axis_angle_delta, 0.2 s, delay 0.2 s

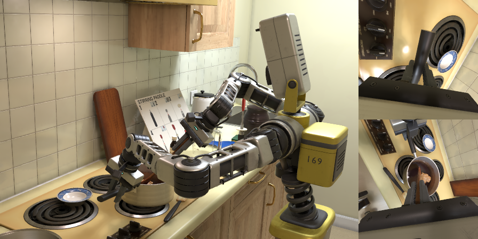R 360 203 219, 60 26 -75, 79 -11 60, 9. L 467 402 93, 42 4 -91, 90 4 42, 23. Base. Camera -375 1341 673, 52 -81 -25, -83 -55 4

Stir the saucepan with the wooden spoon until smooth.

right position: 3.4 0.0 5.1; rotation: 0.23 0.83 -0.51 26.6; gripper: 0.0
left position: 0.0 0.0 -0.1; rotation: -0.17 0.22 -0.96 0.2; gripper: 1.7
base: 0.0 0.0 0.0
